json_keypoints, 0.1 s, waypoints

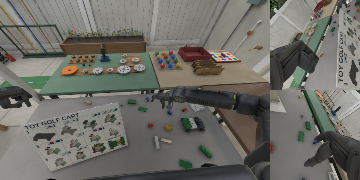R 480 -190 869, -2 -1 -100, 76 65 -2, 76, tips 13 -5 104, 20 83 106, 6 84 105, -9 33 56, -18 33 50. L 376 420 1093, 0 0 -100, -82 58 0, 0, tips 18 -37 67, 15 -40 105, 5 -37 63, -8 -34 56, -19 -32 50. Base. Head -4 49. Camera 130 -5 1431, 66 -5 -75, -7 -100 0
{"right": {"points": [482.4, -188.7, 989.3, 443.8, -221.6, 870.3, 516.6, -158.6, 868.3], "thumb": [13.0, -5.1, 104.2], "index": [19.8, 83.4, 105.5], "middle": [5.6, 84.1, 105.0], "ring": [-8.6, 33.4, 56.0], "little": [-17.6, 33.1, 50.1]}, "left": {"points": [375.3, 419.4, 1213.2, 367.4, 425.7, 1093.2, 383.7, 414.1, 1093.2], "thumb": [17.9, -37.3, 67.3], "index": [14.8, -40.1, 104.6], "middle": [4.9, -36.8, 62.7], "ring": [-8.5, -33.7, 55.9], "little": [-18.9, -32.3, 49.9]}, "base": [0.0, 0.0, 0.000], "head": [-0.074, 0.852]}

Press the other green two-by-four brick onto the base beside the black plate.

{"right": {"points": [541.9, -97.6, 972.2, 515.7, -141.0, 853.1, 564.8, -57.4, 851.3], "thumb": [12.8, -5.2, 103.9], "index": [20.4, 83.8, 105.5], "middle": [5.6, 83.9, 105.0], "ring": [-8.6, 33.4, 55.9], "little": [-17.3, 33.1, 50.3]}, "left": {"points": [374.9, 420.2, 1212.8, 367.4, 426.1, 1092.8, 383.6, 414.5, 1092.9], "thumb": [18.5, -37.8, 68.0], "index": [14.8, -40.2, 104.9], "middle": [4.9, -36.4, 62.7], "ring": [-8.4, -33.8, 56.0], "little": [-18.5, -32.3, 50.4]}, "base": [-0.1, -0.3, 0.000]}
